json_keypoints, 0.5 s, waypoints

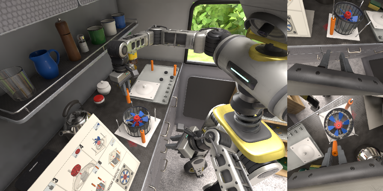R 448 -235 1056, -1 0 -100, 69 72 -1, 17. L 306 -3 930, 48 -51 -71, -73 -68 0, 30. Base. Camera 441 306 1491, -10 -74 -66, -98 20 -8
{"right": {"points": [449.4, -234.9, 1175.9, 435.4, -248.4, 1056.1, 460.8, -222.0, 1055.8]}, "left": {"points": [248.3, 58.1, 1015.1, 287.9, -20.8, 930.0, 324.8, 13.8, 930.1]}, "base": [0.0, 0.0, 0.000]}

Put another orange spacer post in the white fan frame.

{"right": {"points": [520.0, -159.7, 1167.2, 514.3, -168.2, 1047.2, 526.4, -151.7, 1047.2]}, "left": {"points": [248.4, 58.4, 1015.1, 288.0, -20.4, 930.0, 324.9, 14.1, 930.1]}, "base": [0.1, 0.1, 0.000]}
